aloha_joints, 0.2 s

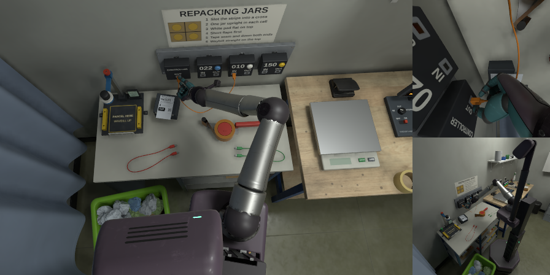R joints 8 70 47 87 64 -9 67, 654 332 224, 67 73 -11, -14 -3 -99, 13, tips 15 27 124, 15 66 126, 6 44 73, -10 41 65, -22 40 59. Torso joints 866. Base. Camera 18 106 1353, 31 5 -95, 16 -99 0
[0.146, 1.225, 0.828, 1.524, 1.121, -0.158, 1.161, 0.13, 0.015, 0.027, 0.124, 0.015, 0.066, 0.126, 0.006, 0.044, 0.073, -0.010, 0.041, 0.065, -0.022, 0.040, 0.059, 0.866, 0.000, 0.000, 0.000]

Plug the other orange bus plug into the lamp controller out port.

[0.168, 1.240, 0.862, 1.540, 1.097, -0.185, 1.157, 0.21, 0.015, 0.022, 0.124, 0.015, 0.072, 0.125, 0.006, 0.044, 0.074, -0.011, 0.040, 0.067, -0.022, 0.039, 0.060, 0.866, 0.000, 0.000, 0.000]
